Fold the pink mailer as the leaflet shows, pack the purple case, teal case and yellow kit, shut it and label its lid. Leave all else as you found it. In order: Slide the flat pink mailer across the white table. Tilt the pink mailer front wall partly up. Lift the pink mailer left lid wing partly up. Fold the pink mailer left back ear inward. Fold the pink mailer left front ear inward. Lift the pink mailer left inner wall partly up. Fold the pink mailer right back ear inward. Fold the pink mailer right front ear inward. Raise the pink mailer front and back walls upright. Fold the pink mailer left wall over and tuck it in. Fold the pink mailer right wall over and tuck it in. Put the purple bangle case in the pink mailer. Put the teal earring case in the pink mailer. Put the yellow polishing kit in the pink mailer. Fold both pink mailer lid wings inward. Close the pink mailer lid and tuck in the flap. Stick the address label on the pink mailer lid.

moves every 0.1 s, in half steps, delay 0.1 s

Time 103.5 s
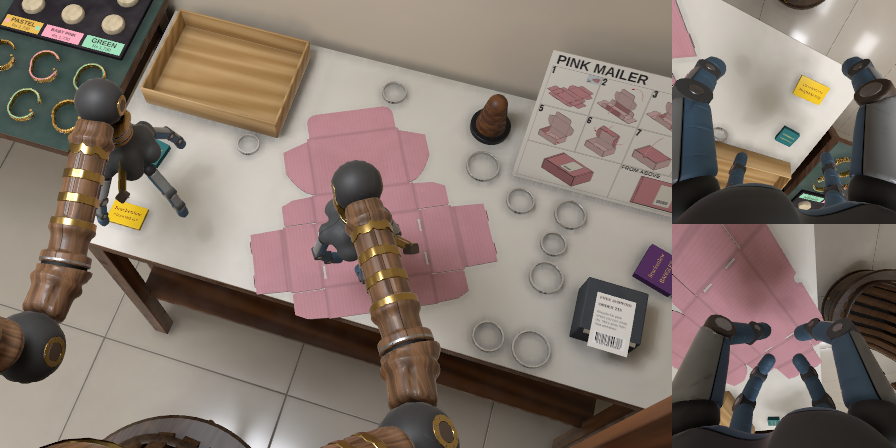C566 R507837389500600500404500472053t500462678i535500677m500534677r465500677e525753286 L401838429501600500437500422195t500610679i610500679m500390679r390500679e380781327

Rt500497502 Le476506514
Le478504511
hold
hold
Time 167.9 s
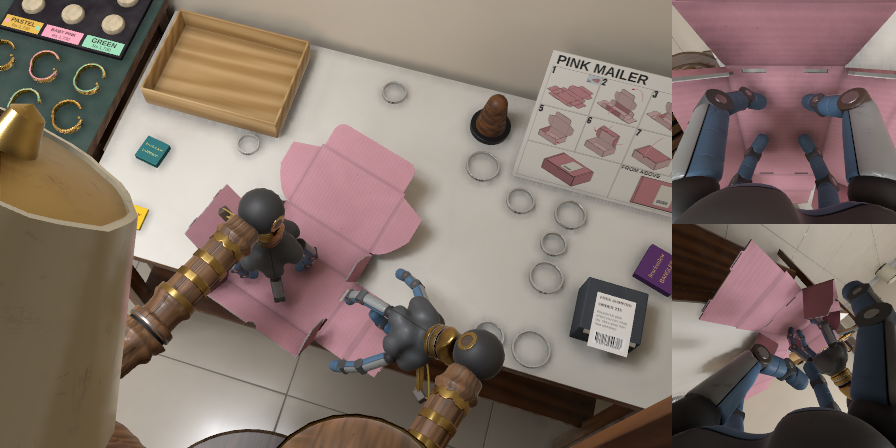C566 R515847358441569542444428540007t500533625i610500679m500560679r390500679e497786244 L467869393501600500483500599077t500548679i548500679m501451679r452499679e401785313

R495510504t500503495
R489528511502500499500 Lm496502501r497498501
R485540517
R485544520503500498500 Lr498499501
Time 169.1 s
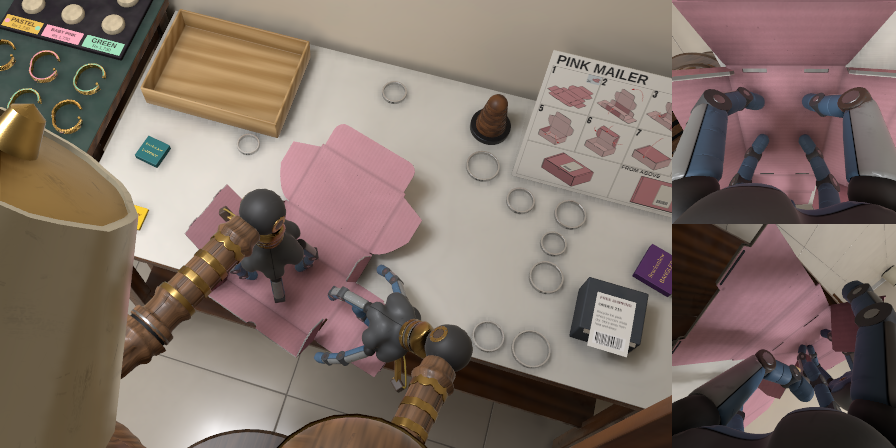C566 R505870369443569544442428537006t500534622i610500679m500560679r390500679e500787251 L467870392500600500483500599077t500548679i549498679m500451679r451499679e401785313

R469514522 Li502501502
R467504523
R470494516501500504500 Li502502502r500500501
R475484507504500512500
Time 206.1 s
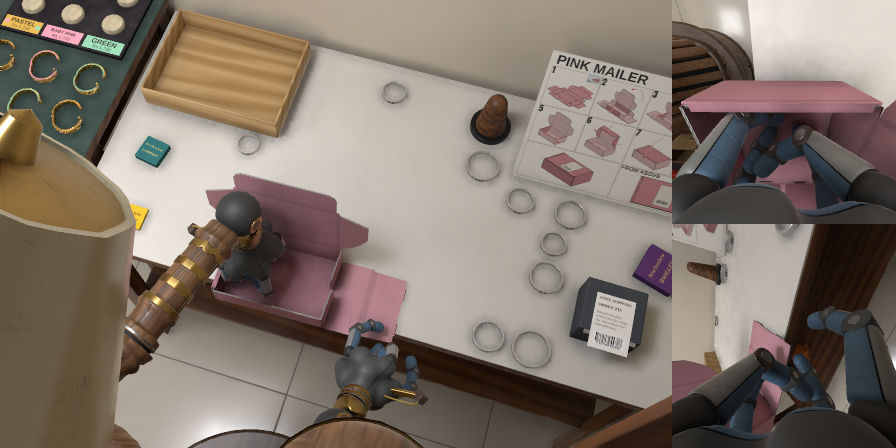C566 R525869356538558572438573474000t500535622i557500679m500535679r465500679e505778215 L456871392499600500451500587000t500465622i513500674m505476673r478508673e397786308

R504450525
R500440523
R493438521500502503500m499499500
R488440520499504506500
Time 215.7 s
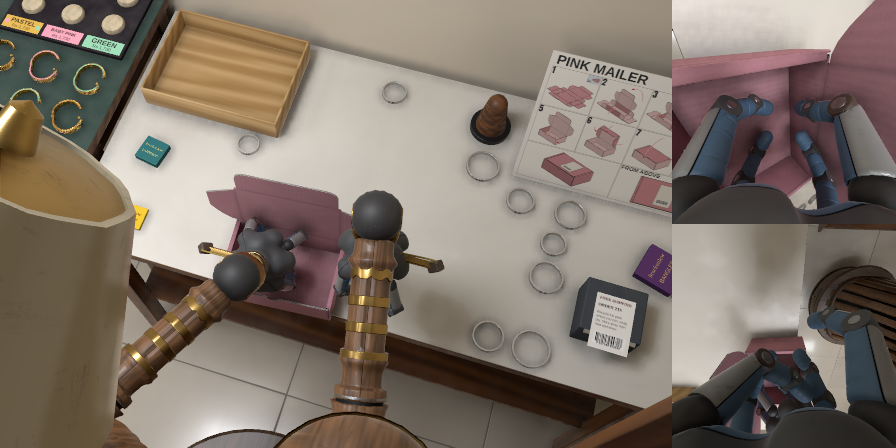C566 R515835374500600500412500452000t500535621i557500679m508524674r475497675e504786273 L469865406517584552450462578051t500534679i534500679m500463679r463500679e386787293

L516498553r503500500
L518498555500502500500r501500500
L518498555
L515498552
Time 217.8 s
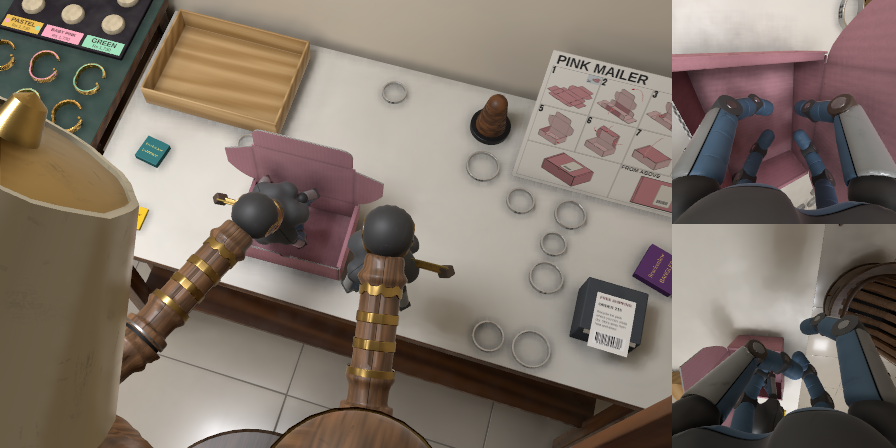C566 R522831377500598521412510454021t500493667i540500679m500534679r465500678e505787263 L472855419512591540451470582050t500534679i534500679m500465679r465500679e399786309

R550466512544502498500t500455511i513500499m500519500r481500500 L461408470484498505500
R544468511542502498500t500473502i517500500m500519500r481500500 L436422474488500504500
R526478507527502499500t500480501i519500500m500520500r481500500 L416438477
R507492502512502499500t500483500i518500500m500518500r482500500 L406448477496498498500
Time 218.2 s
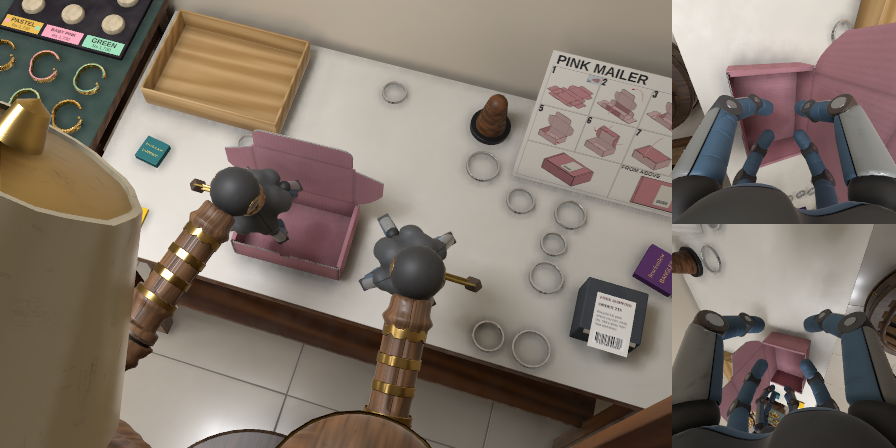C566 R531824380502588547411523460099t500441679i559500679m500559679r441500679e505787250 L458837413510594533451476584050t500534679i534500679m500465679r465500679e394787305

Rt500488500 L414452471490488487500
Rt500493500 L427450463483478475500
L435448457479476473500
R500498497 L434446452477478475500
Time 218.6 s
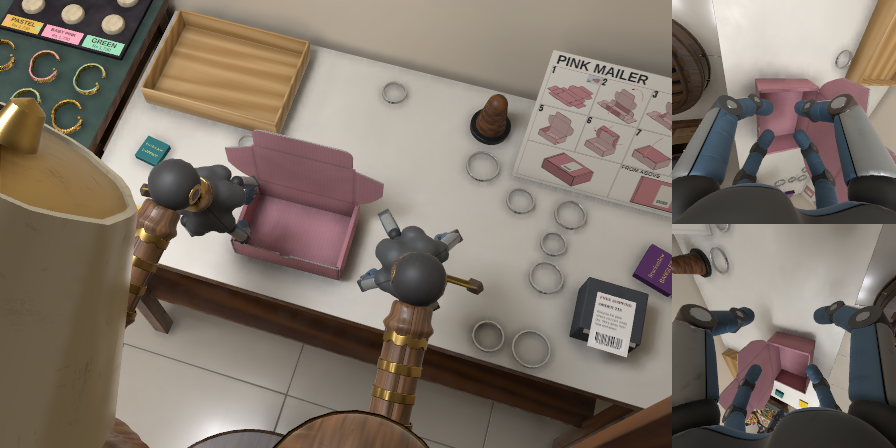C566 R531824381502588547411524460117t500432679i568500679m500568679r431500679e505787249 L443826404522595524437495577050t500534679i534500679m500465679r465500679e387787296

L434446452479478473500
L434448455479476473500
L435450460478472472500
L437452463479470470500
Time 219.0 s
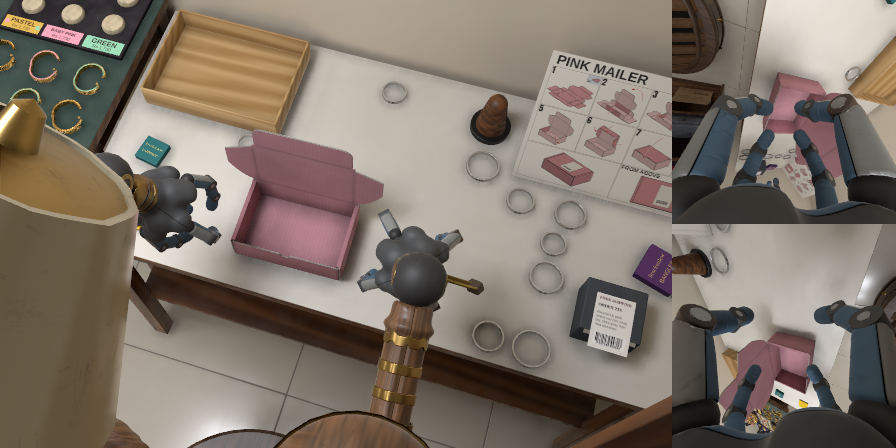C566 R531824380502588547411524460117t500431679i568500679m500568679r431500679e505787249 L431816396536592517426517565050t500534679i534500679m500465679r465500679e383787289

L439452461480468468500
L441450460480466465500
L442450459479468460500
L448454460480472462500
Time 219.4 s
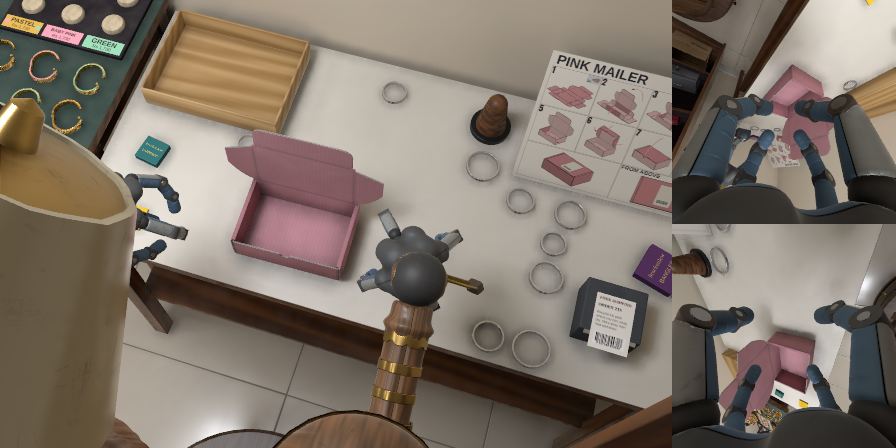C566 R531824381502588547411524460117t500431679i568500679m500568679r431500679e505787249 L419805388555582515421545542050t500534679i534500679m500465679r465500679e381786281

L467470475489482476500
L488490491495494491500
L499498498
hold
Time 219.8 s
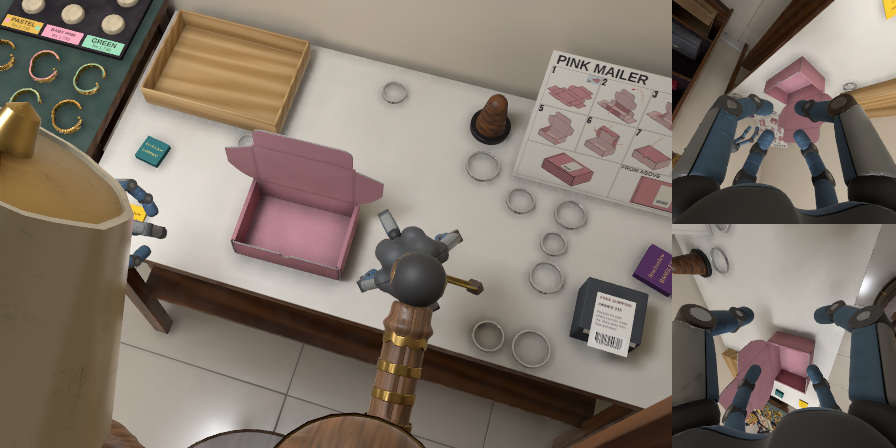C566 R531824381503588547411524460117t500431679i568500679m500568679r431500679e505787249 L415801385562577516423555533050t500534679i534500679m500465679r465500679e381786278

B501500500
B506500500
B517500500
B529500501
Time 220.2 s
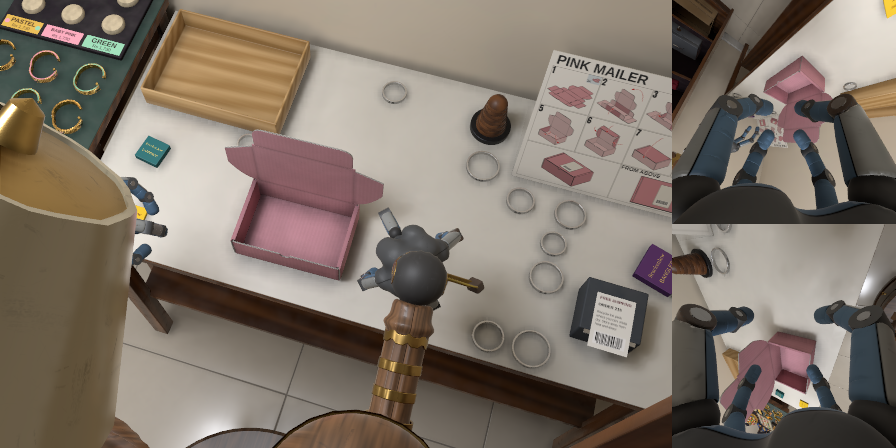C566 R532823384503588548411524460117t500431679i568500679m500568679r431500679e506787252 L416801388562577516423555533050t500534679i534500679m500465679r465500679e382786281

B539500501
B545500501
B549501500
B548501500
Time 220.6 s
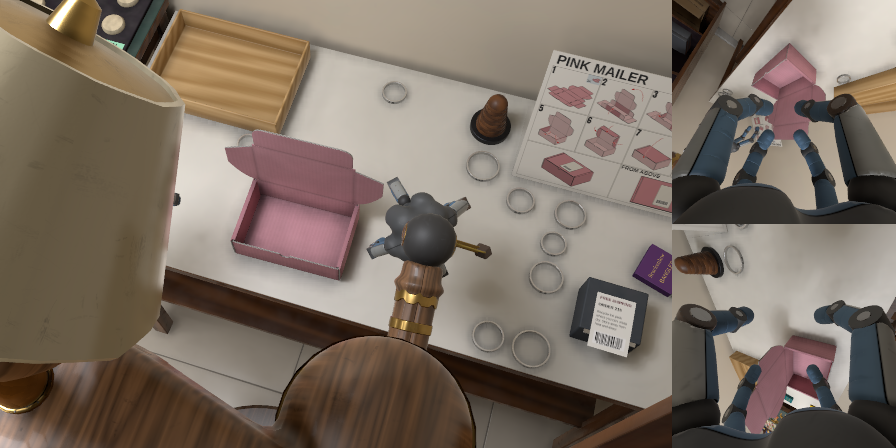C566 R538824402502588547411524460117t500431679i568500679m500568679r431500679e511787271 L422801406562577516423555533050t500534679i534500679m500465679r465500679e387786299

B543500501
B536500501
R498496491 B527500500
B516500500
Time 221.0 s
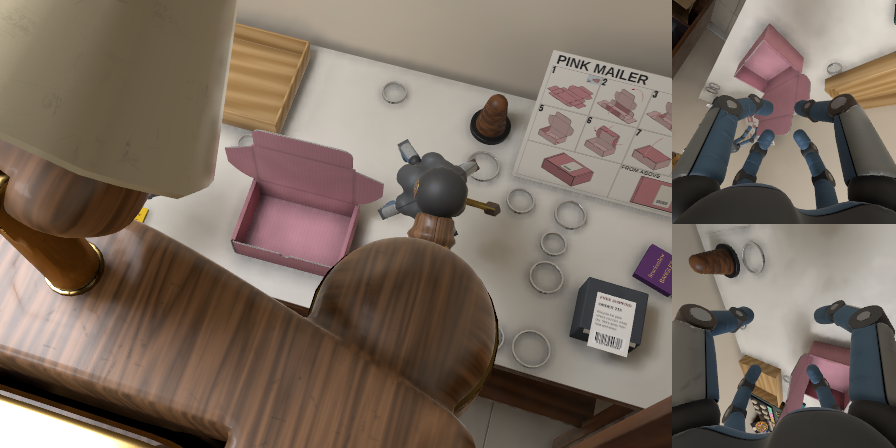C566 R542824418502588547412524460117t500431679i568500679m500568679r431500679e516787286 L426801422562577515423555533050t500534679i534500679m500465679r465500679e392785314

hold
hold
hold
hold
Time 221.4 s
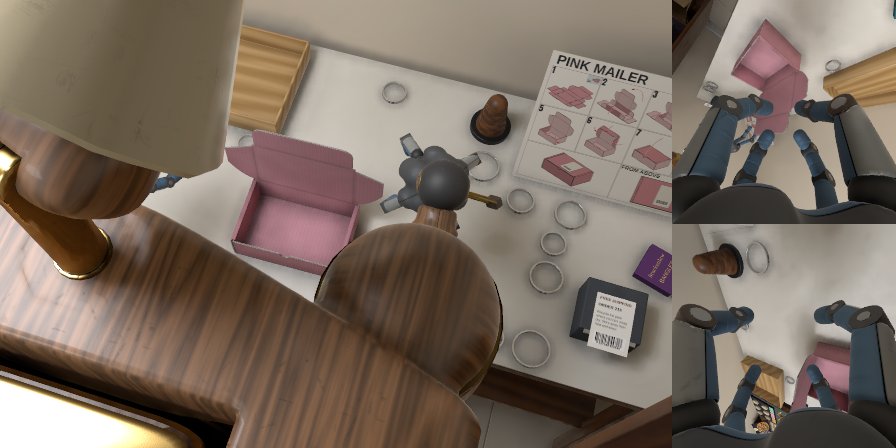C566 R542824418502588547412524460117t500431679i568500679m500568679r431500679e516787287 L426801422562577516423555533050t500534679i534500679m500465679r465500679e392785315

hold
hold
hold
hold
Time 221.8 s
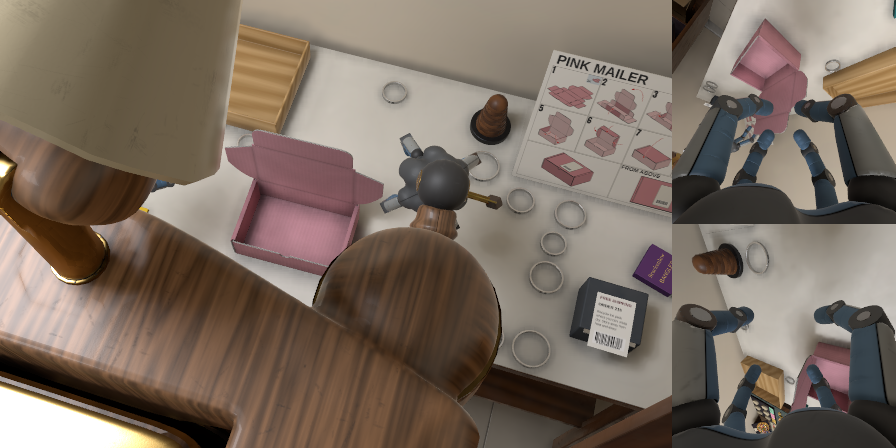C566 R542824420502588547412524460117t500431679i568500679m500568679r431500679e516787288 L427801423562577516423555533050t500534679i534500679m500465679r465500679e392786316

hold
hold
R500502497 L500502497
R500512500e500514503 L500512500e501514504
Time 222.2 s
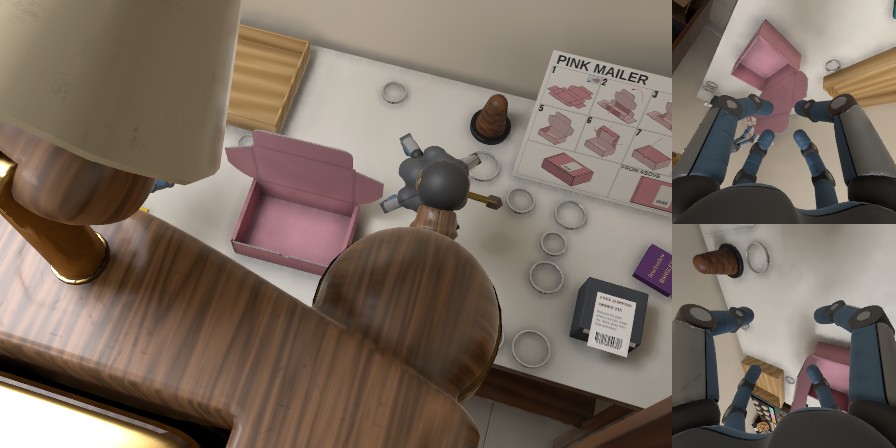C566 R542824419502588547412524460117t500431679i568500679m500568679r431500679e516787288 L426801423562577516423555533050t500534679i534500679m500465679r465500679e392786315

R500528500e500532503 L500528500e501532504
R500542500e501542502 L502542499e501542502
R500550497e500542500 L500550497e499542496
R500550497e499542498 L499550496e498540497
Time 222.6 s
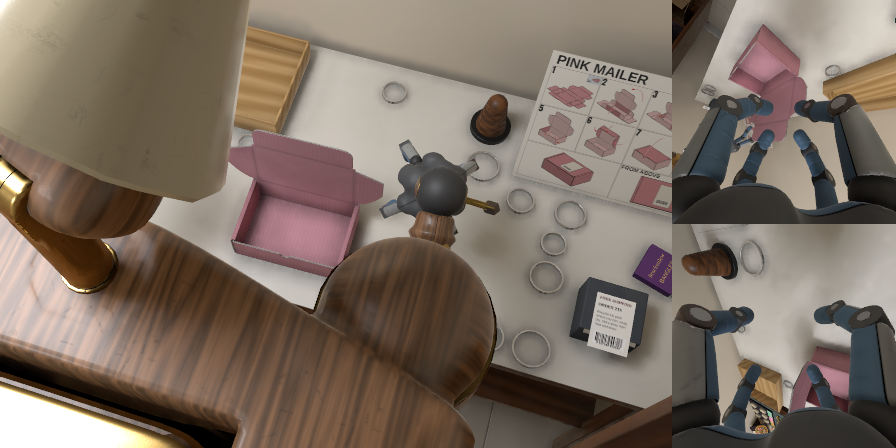C566 R542833419502588547412524460117t500431679i568500679m500568679r431500679e516795288 L427810423562577516423555533050t500534679i534500679m500465679r465500679e392793315

R500542497e500542500 L498542497e500542500
R499538498e501542502 L499538498e501542504
R499534498e500542503 L500534500e501542504
R500524497e499540506 L502526499e502542509
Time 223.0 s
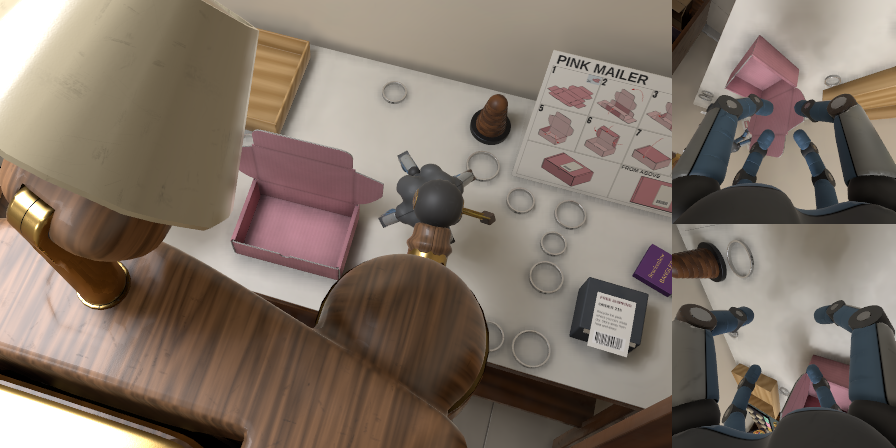C566 R542842419502588547412524460117t500431679i568500679m500568679r431500679e516804287 L426819423562577516423555533050t500534679i534500679m500465679r465500679e392802315

R500510497
hold
hold
hold
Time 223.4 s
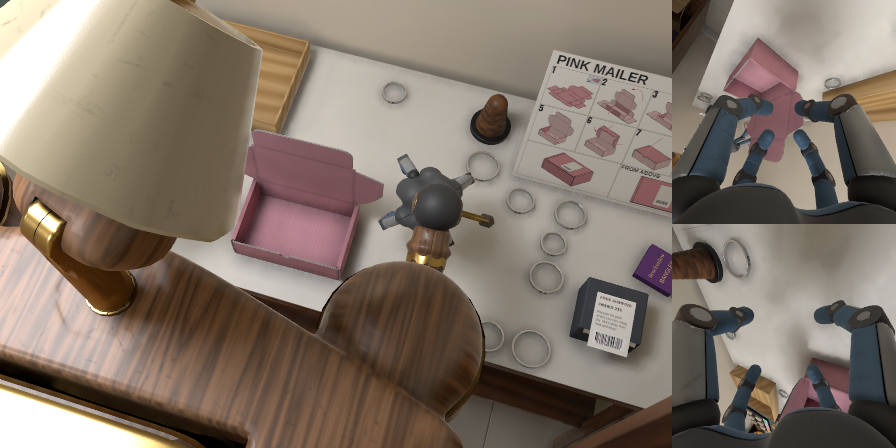C566 R542844419502588547412524460117t500431679i568500679m500568679r431500679e516806288 L426821423562577516423555533050t500534679i534500679m500465679r465500679e392805316

hold
R545494490497518505500
R592490481496536511500
R611492477495542514500
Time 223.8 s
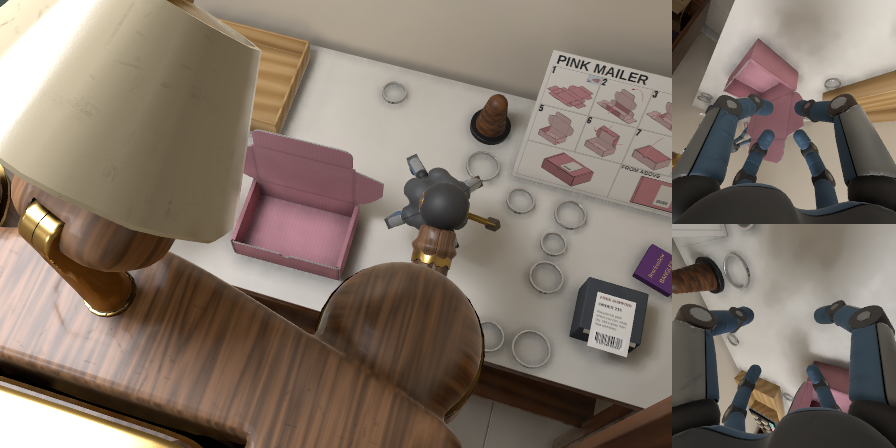C566 R552843417505589545406520472117t500431679i568500679m500568679r431500679e517807290 L426821423562577516423555533050t500534679i534500679m500465679r465500679e392805316

R613498475494540515500
R610500478494540515500
R607504477494540515500
R604504477494538515500
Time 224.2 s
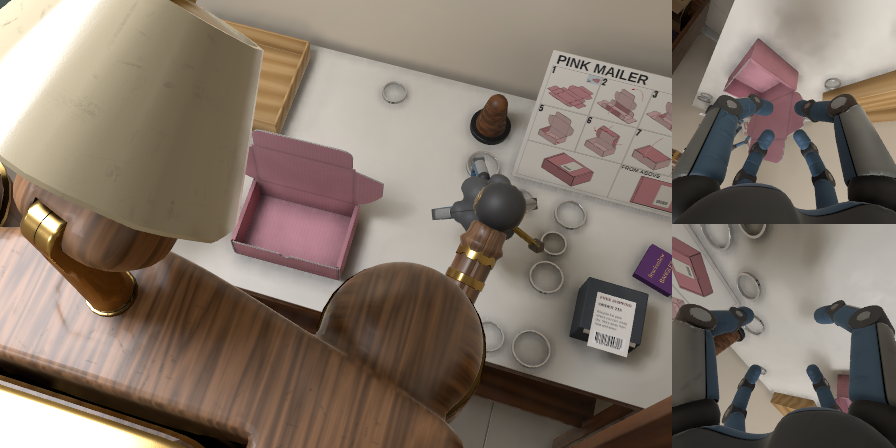C566 R576843412507592539400507501117t500431679i568500679m500568679r431500679e519807299 L427821423562577516423555533050t500534679i534500679m500465679r465500679e392805316

R602504478494538515500
R601504480494536515500
R599504481494534515500
R596500481492534516500
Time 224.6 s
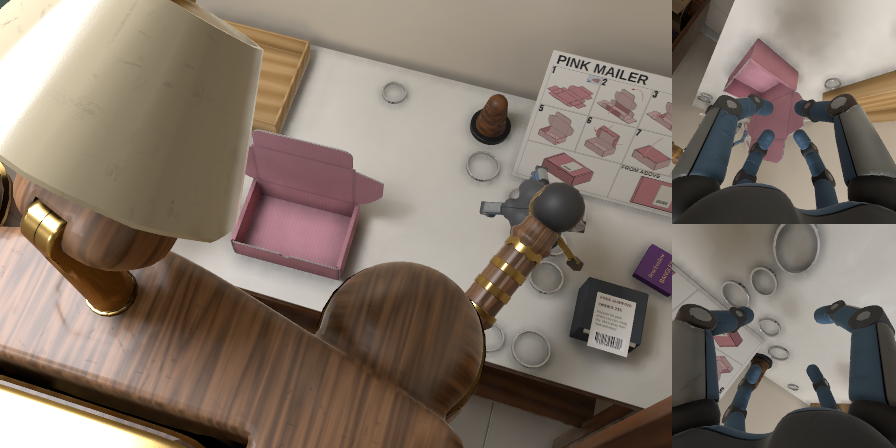C566 R601845407504594533405493531117t500431679i568500679m500568679r431500679e524805313 L427821423562577516423555533050t500534679i534500679m500465679r465500679e392805316

R595496479491534515500
R595494479491532512500
R595492479490530510500
R595488479489528509500
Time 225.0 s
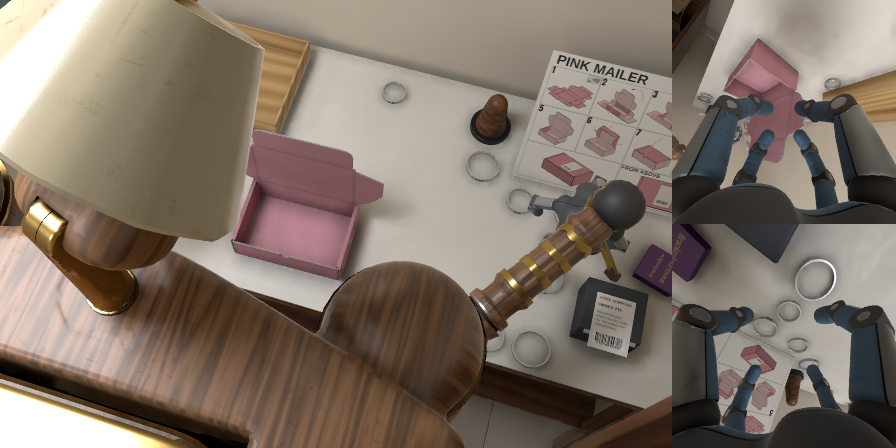C566 R620844403501596527415487551117t500431679i568500679m500568679r431500679e535801329 L427821423562577516423555533050t500534679i534500679m500465679r465500679e392805316

R598486479487528505500
R600490478485526504500
R601496477484524502500e569452563
R599508474481522502500
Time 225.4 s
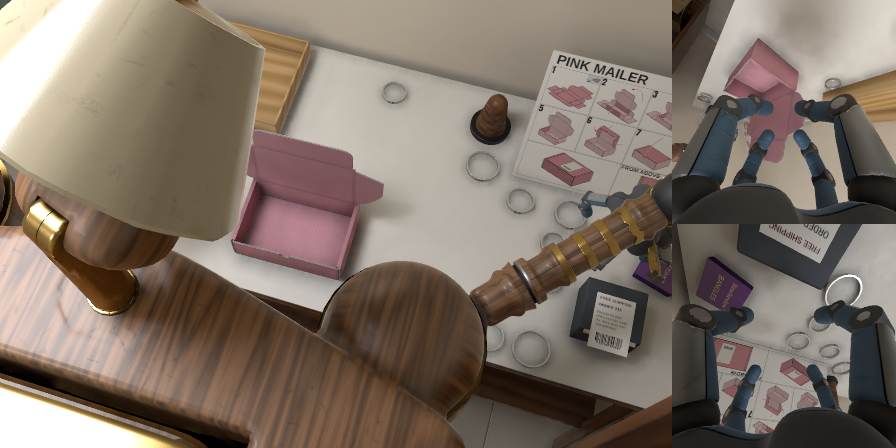C566 R642843398500599517427488568117t500431679i568500679m500568679r431500679e549791343 L427821423562577516423555533050t500534679i534500679m500465679r465500679e392805315

R594522475478518502500
R590536473479514499500
R579540474480512498500
R546526481
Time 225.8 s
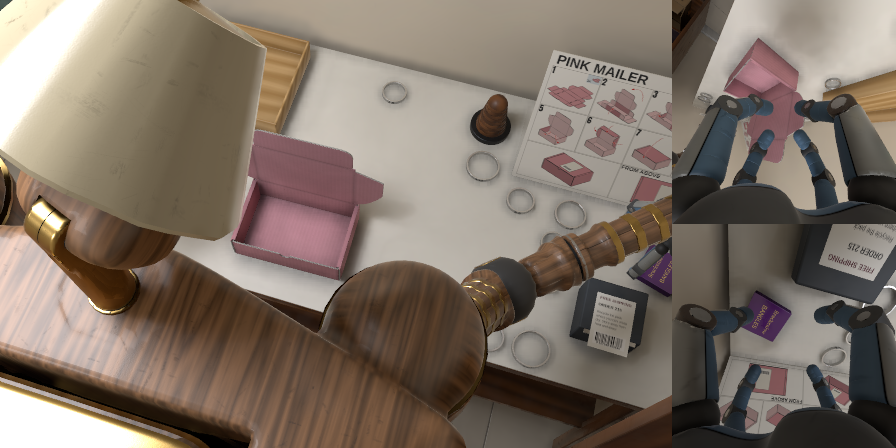C566 R662850392498600502436498577117t500431679i568500679m500568679r431500679e567779350 L427821423562577516423555533050t500534679i534500679m500465679r465500679e392805315

hold
hold
R494496499499500498500
R497498500499500498500
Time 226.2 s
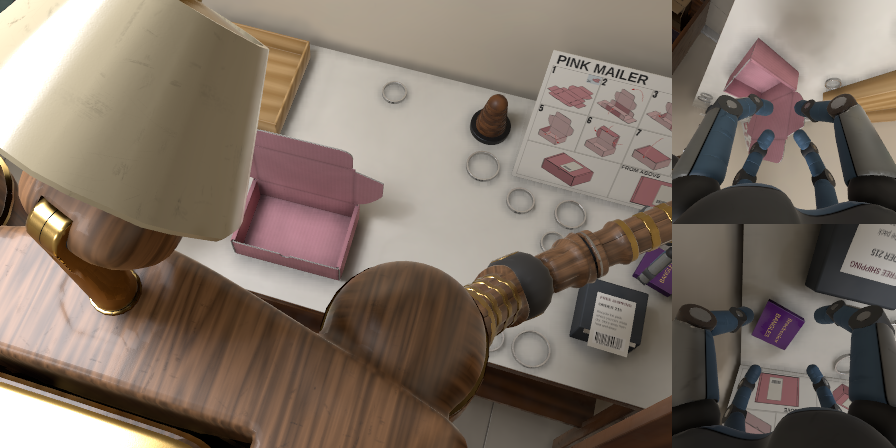C566 R664851391500600500437500578117t500431679i568500679m500568679r431500679e569778350 L426821423562577516423555533050t500534679i534500679m500465679r465500679e392805315

R500504500t500503500i497500500m500497500r503500500
R507534502t500505500i495500500m500495500r505500500
R514560505t500505500
R509566505t500505500i495500500m500495500r505500500
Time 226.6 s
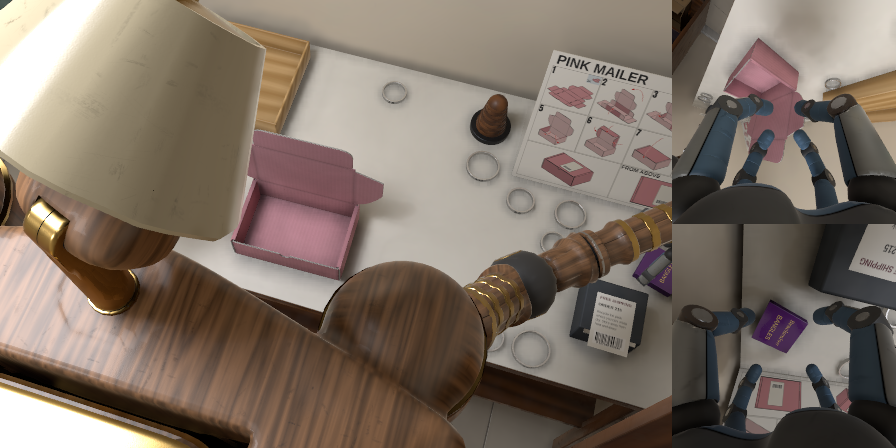C566 R666859392500600500437500577110t500435679i565500679m500565679r435500679e572776349 L427821423562577516423555533050t500534679i534500679m500465679r465500679e392805315

R505556503t500505500i495500500m500495500r505500500
R500542500t500505500i495500500m500495500r505500500
R498528497t500505500i495500500m500495500r505500500
R496512498t500505500i495500500m500495500r505500500
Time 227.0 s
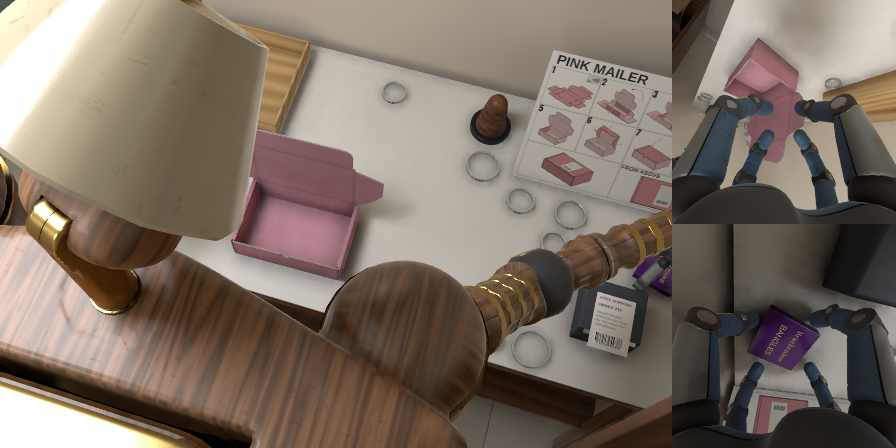C566 R667869393500600500437500577099t500441679i560500679m500560679r440500679e575774349 L427821423562577516423555533050t500534679i534500679m500465679r465500679e392805315

Rt500505500i495500500m500495500r505500500
R497498500t500505500i495500500m500495500r505500500
Rt500505500i495500500m500495500r505500500
Rt500505500i495500500m500495500r505500500
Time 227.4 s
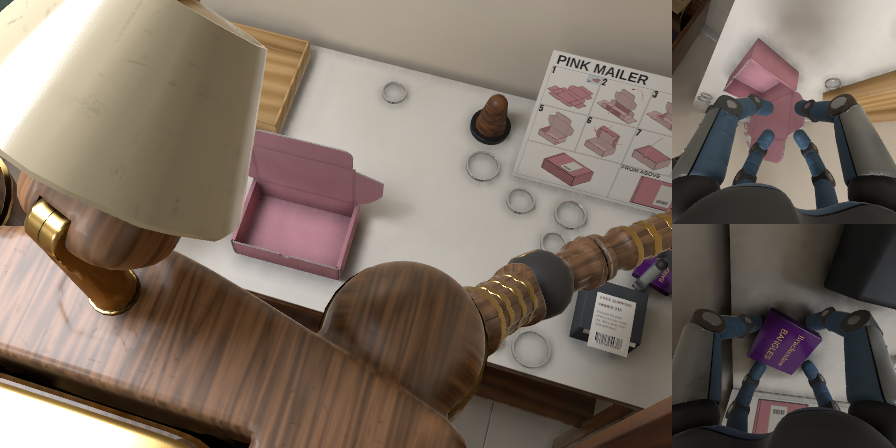C566 R667870393500600500437500577086t500448679i553500679m500553679r446500679e575774349 L427821423562577516423555533050t500534679i534500679m500465679r465500679e392805315

Rt500505500i495500500m500495500r505500500
Rt500505500i495500500m500495500r505500500
Rt500501500i499500500m500499500r501500500
Rt500504499i495500499m500494499r505500499
Rt500507497i490500497m500489496r510500497
Rt500509497i488500496m500486496r512500496
Rm500487496
Ri489500497m500488497
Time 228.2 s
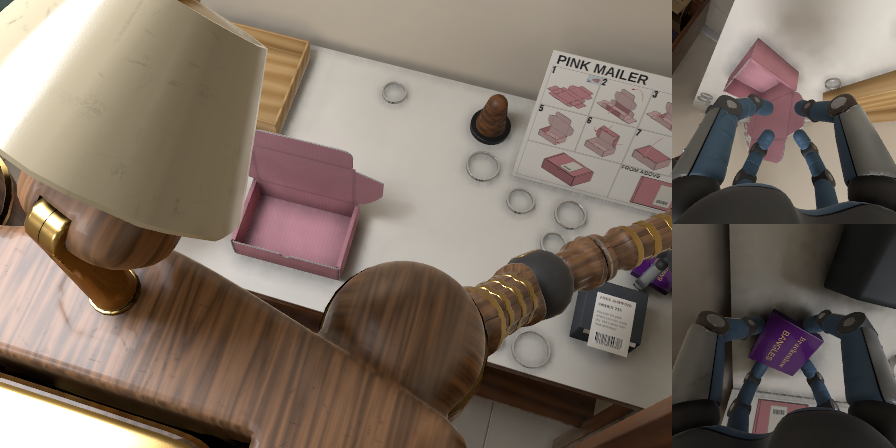C566 R667870393500600500437500577080t500451679i550500678m500550679r450500678e575774349 L427821423562577516423555533050t500534679i534500679m500465679r465500679e392805315

hold
hold
hold
R497494500
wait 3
R498488497
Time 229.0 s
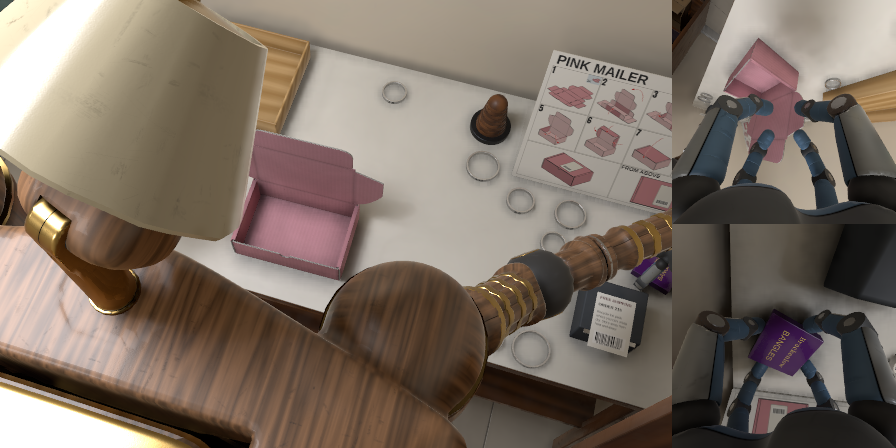C566 R667870393500600500437500577080t500451679i550500678m500550679r450500678e575774349 L427821423562577516423555533050t500534679i534500679m500465679r465500679e392805315

R498474497
R497444500
R490422500500496500500e480506513
R460436504500480500500
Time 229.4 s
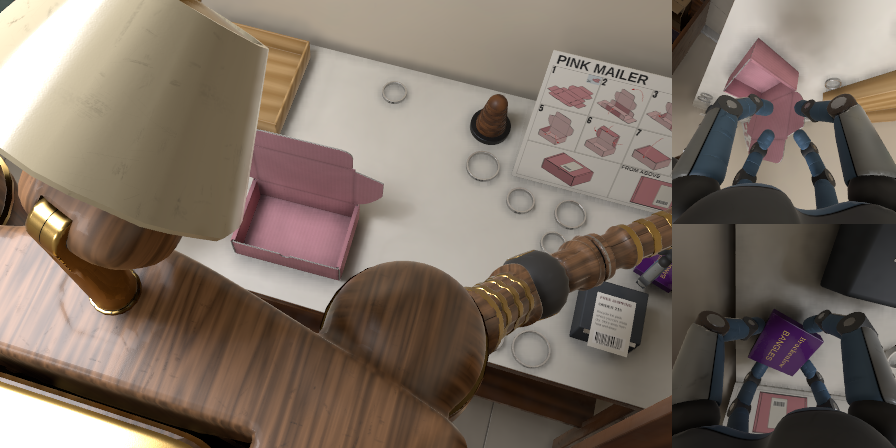C566 R667862393500600500436500577080t500451679i550500678m500550679r450500678e571776350 L427821423562577516423555533050t500534679i534500679m500465679r465500679e392805315

R426466509498464501500
R409482510498456501500
R407484511500456500500
R407486511500456503500
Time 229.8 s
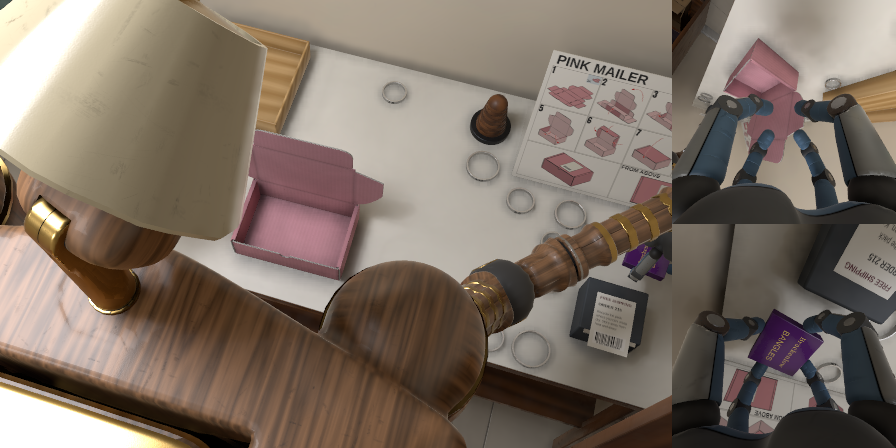C566 R652854395501600500418501558080t500451679i550500678m500550679r450500678e556787345 L427821423562577516423555533050t500534679i534500679m500465679r465500679e392805315

R410486512500454503500
R410484512500454503500
R407484511500454503500
R407484511500454503500
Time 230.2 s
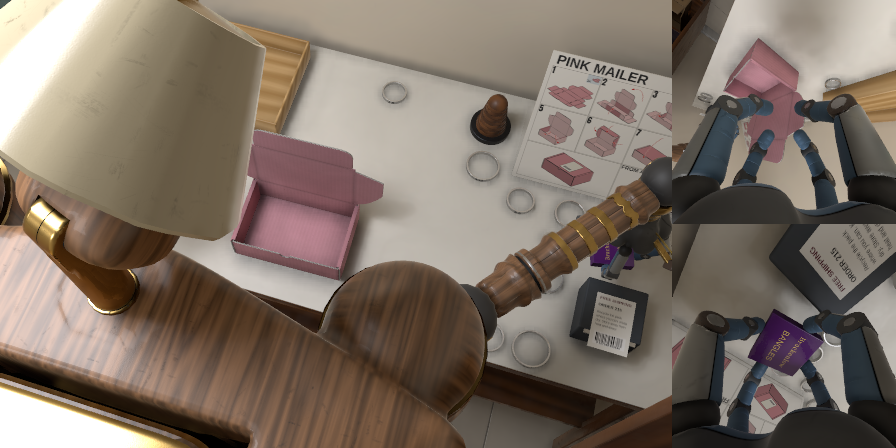C566 R632851398501600500404501527080t500451679i550500678m500550679r450500678e545795338 L427821423562577516423555533050t500534679i534500679m500465679r465500679e392805315

R407484511498456501500
R410484512498456501500
R410484512500454503500
R410486512500454503500i489499497m502488497r511501497
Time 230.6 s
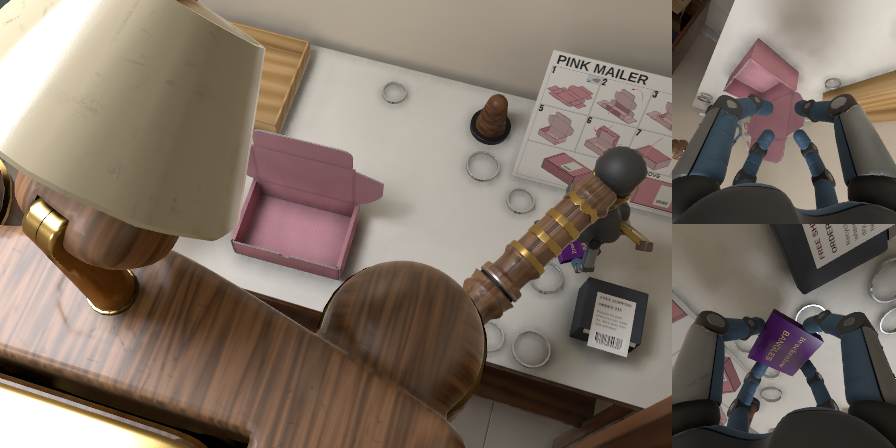C566 R613847401501600500400501493080t500451679i550500678m500550679r450500678e536799331 L427821423562577516423555533050t500534679i534500679m500465679r465500679e392805315

R410486512501456502500
R410484512501456502500
R416484510500458503500
R447490506498474501500
